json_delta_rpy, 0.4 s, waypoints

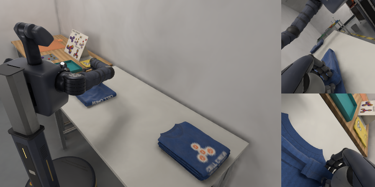R 659 26 48, 13 -32 -94, 52 83 -21, 17, tips 15 31 124, 21 62 125, 4 63 125, -13 63 121, -28 65 109. L 465 136 49, -14 -41 -90, 46 78 -43, 16, tips 15 -31 124, 21 -63 125, 4 -62 125, -12 -63 121, -27 -65 109. Base. Camera -661 -847 876, 81 27 -52, 35 -94 5

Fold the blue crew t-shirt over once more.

{"right": {"position": {"x": -1.0, "y": -1.6, "z": 3.8}, "rotation": {"roll": 2.3, "pitch": -0.3, "yaw": 0.1}, "grip": 0.32, "thumb": {"thumb_x": -0.1, "thumb_y": -7.9, "thumb_z": 0.2}, "index": {"index_x": 0.0, "index_y": 8.9, "index_z": 0.0}, "middle": {"middle_x": 0.0, "middle_y": 8.3, "middle_z": 0.0}, "ring": {"ring_x": 0.0, "ring_y": 8.5, "ring_z": 0.0}, "little": {"little_x": 0.0, "little_y": 8.9, "little_z": 0.0}}, "left": {"position": {"x": -0.7, "y": -1.3, "z": 3.4}, "rotation": {"roll": 0.9, "pitch": -0.5, "yaw": 0.0}, "grip": 0.31, "thumb": {"thumb_x": -0.1, "thumb_y": 8.6, "thumb_z": 0.0}, "index": {"index_x": 0.0, "index_y": -8.0, "index_z": 0.0}, "middle": {"middle_x": 0.0, "middle_y": -8.1, "middle_z": 0.0}, "ring": {"ring_x": 0.0, "ring_y": -8.1, "ring_z": 0.0}, "little": {"little_x": 0.0, "little_y": -8.0, "little_z": 0.0}}}
